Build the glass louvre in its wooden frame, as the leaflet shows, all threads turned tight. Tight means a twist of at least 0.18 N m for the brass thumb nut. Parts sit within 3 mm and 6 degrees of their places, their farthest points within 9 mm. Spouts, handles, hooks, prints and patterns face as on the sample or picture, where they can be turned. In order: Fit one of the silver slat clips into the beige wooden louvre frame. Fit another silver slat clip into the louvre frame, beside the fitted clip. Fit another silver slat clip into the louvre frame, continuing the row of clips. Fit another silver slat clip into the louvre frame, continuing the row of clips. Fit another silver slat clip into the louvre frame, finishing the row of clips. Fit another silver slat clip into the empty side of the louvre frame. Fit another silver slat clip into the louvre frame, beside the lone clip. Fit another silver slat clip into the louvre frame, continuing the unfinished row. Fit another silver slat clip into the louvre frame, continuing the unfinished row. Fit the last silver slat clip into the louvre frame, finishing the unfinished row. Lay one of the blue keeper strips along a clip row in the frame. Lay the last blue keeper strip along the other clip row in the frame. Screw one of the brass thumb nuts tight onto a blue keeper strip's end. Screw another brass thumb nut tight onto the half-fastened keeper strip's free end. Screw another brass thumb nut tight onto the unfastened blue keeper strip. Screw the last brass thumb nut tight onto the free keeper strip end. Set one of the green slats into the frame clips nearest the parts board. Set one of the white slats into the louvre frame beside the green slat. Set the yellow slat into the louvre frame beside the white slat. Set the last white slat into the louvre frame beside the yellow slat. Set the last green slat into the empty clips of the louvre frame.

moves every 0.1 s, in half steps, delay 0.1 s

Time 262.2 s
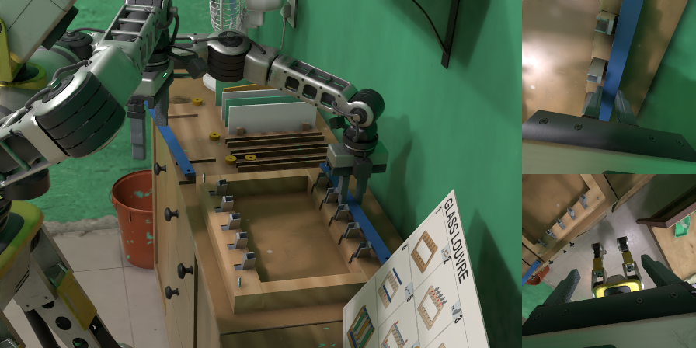C530 R466656544500600500483500402110e455610473 L559719606498600506597501525023e494652629

L499516503
L499516503
L500500500500500500500
L500500500503500501500
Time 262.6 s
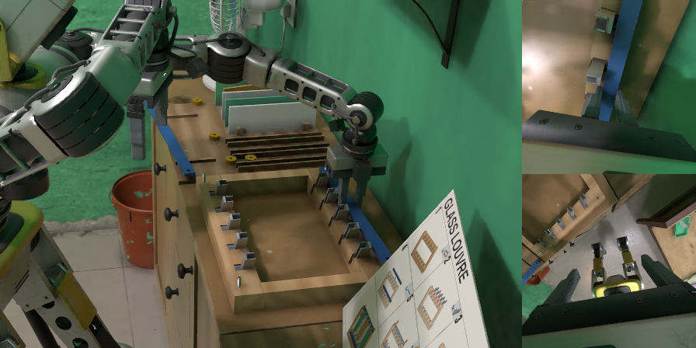C530 R466656544500600500483500402110e455610473 L559721606498600506597500525023e494653629

L500500500
hold
hold
hold
L499488503506500501500
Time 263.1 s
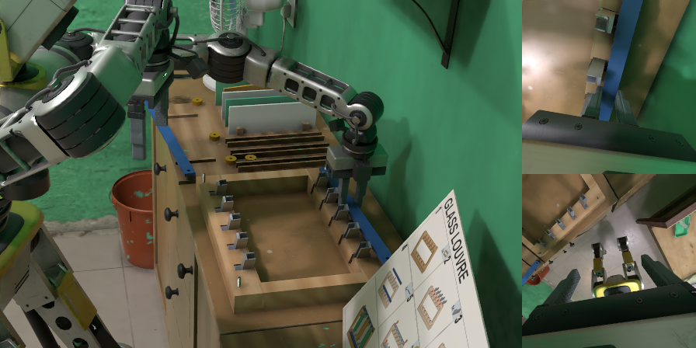C530 R467656544500600500483500402110e455610473 L559721606498600506597500525023e494652629

L499474503
L500464500
L500464500
L500472500
